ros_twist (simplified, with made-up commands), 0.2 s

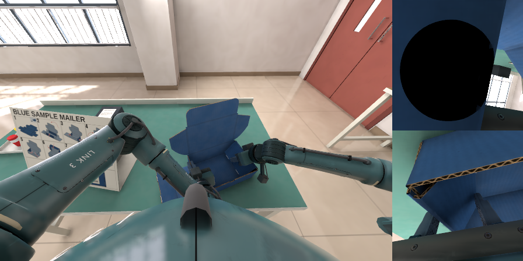R 444 -195 47, 47 20 -86, -37 93 1, 59. L 393 23 69, 87 29 -39, -32 95 -1, 2. Base. Head 0 46. Camera 108 0 566, 70 0 -72, 0 -100 0

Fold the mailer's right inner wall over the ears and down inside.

right_twist: {linear: {x: 0.007, y: -0.009, z: -0.005}, angular: {x: 0.02, y: -0.01, z: 0.00}}
right_gripper: {position: 0.019}
left_twist: {linear: {x: 0.000, y: 0.000, z: 0.000}, angular: {x: 0.00, y: 0.00, z: 0.00}}
left_gripper: {position: 0.000}
cmd_vel: {linear: {x: 0.000, y: 0.000}, angular: {z: 0.00}}
head: {pan: 0.00, tilt: 0.00}
